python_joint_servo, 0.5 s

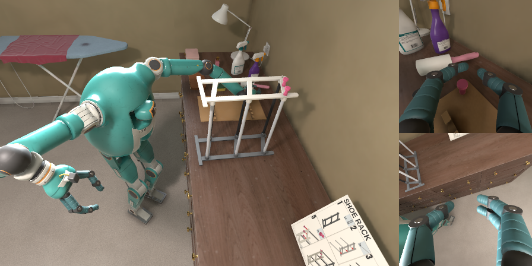R joints -29 99 77 86 117 -97 79, 363 -512 446, 49 31 -81, 35 -93 -13, 42, tips 0 -30 146, 12 29 146, -12 29 146. L joints 70 67 -100 48 -147 63 31, 510 782 87, 13 94 -31, 99 -14 -2, 31, tips 0 31 146, 12 -3 145, -12 -33 146. Torso joints 472. Base. Camera 777 -698 1105, -29 63 -72, 89 46 4
right.servo_j([-0.499, 1.724, 1.345, 1.497, 2.049, -1.688, 1.385])
right.gripper.move(0.042)
right.move_thumb(0.000, -0.030, 0.146)
right.move_index(0.012, 0.029, 0.146)
right.move_middle(-0.012, 0.029, 0.146)
left.servo_j([1.221, 1.176, -1.748, 0.840, -2.560, 1.102, 0.541])
left.gripper.move(0.031)
left.move_thumb(0.000, 0.031, 0.146)
left.move_index(0.012, -0.003, 0.145)
left.move_middle(-0.012, -0.033, 0.146)
torso.move(0.472)
base.move(0.000, 0.000, 0.000)

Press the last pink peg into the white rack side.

left.servo_j([1.158, 1.087, -1.745, 0.709, -2.565, 1.047, 0.574])
left.move_thumb(0.000, 0.031, 0.145)
